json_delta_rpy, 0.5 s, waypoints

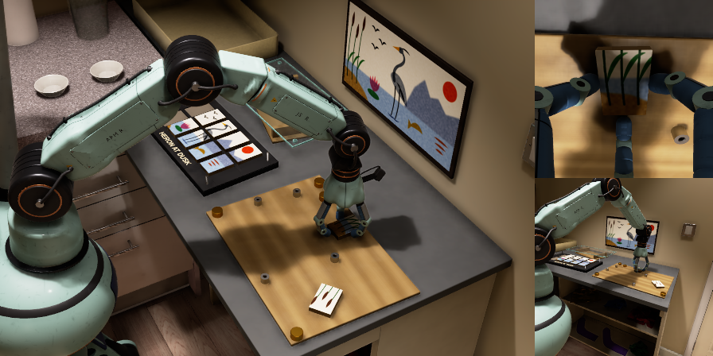R 569 -131 24, -1 0 -100, -40 -92 1, 52, tips 0 -34 147, 30 17 146, -30 17 146. Base. Camera -23 -1192 1171, 28 71 -64, 93 -37 0

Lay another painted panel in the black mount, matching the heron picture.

{"arm": {"position": {"x": -0.4, "y": 0.1, "z": -0.2}, "grip": 0.22, "thumb": {"thumb_x": 0.0, "thumb_y": 8.7, "thumb_z": -2.1}, "index": {"index_x": -9.7, "index_y": -6.9, "index_z": -3.0}, "middle": {"middle_x": 9.1, "middle_y": -5.0, "middle_z": -2.1}}}
